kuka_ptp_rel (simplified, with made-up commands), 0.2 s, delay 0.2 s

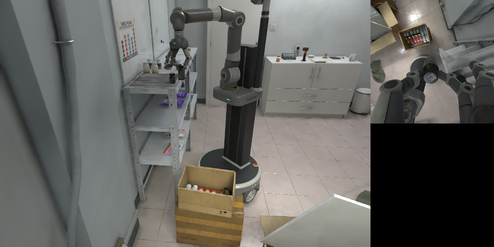R joints -82 10 -97 93 -19 106 20, 499 -23 1257, 3 7 -100, 36 -93 -6, 29, tips 0 -31 176, 30 96 176, 0 22 178, -30 96 176. Torso joints 740. Base. Camera 1325 1140 1577, -53 -72 -46, -80 60 -3

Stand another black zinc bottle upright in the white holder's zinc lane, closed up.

PTP_REL {A1 9.94, A2 1.84, A3 4.61, A4 -3.08, A5 0.24, A6 3.63, A7 -5.33}
GRIP(14.3)
